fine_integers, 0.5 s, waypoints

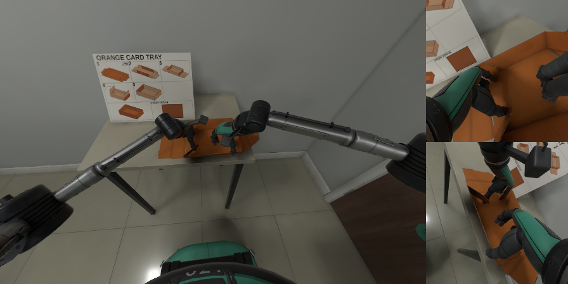R 471 -92 58, -3 -7 -100, 78 62 -7, 68, tips 15 5 124, 24 88 126, 6 88 125, -10 41 66, -22 39 59. L 556 28 17, 1 -24 -97, -100 -4 0, 49, tips 15 -3 125, 15 -90 127, 7 -45 64, -10 -42 56, -22 -42 51. Camera 135 -9 490, 64 -8 -76, -10 -99 1
47134,-9223,5827,13644,28209,-1183,6816,1490,515,12447,2357,8837,12553,636,8826,12540,-989,4056,6576,-2165,3908,5948,55624,2801,1654,21328,-20564,2557,4902,1533,-348,12522,1509,-9043,12674,670,-4458,6365,-1042,-4242,5645,-2186,-4179,5121

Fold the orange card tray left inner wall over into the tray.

48827,-9213,2009,14099,28018,-1531,6874,1502,375,12444,2359,8977,12556,637,8964,12539,-993,4060,6500,-2144,3910,5954,55530,2870,619,21313,-20548,2398,4673,1519,-494,12501,1492,-9065,12644,668,-4458,6348,-1011,-4341,5583,-2156,-4146,5172
